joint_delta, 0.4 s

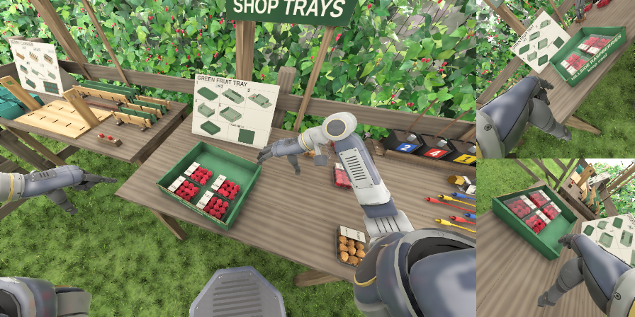R joints 55 53 -56 103 76 -94 -32, 449 -186 126, 0 1 -100, 44 90 1, 96, tips 15 -22 118, 21 116 119, 4 116 120, -12 117 116, -28 113 96. L joints 104 84 -83 100 121 -69 -54, 377 388 162, 10 -10 -99, -70 70 -14, 72, tips 15 12 123, 15 -105 124, 6 -44 75, -10 -40 67, -22 -39 60. Torso joints 521. Base. Head -6 49. Camera 110 -7 580, 66 -7 -75, -10 -100 0

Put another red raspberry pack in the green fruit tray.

R593471505532436504566500t500499499i500501499m500501499r500501500l500501499 L500500500500500500500501t500500500i500500500m500500501r500500500l501500499 B500500500 E500500
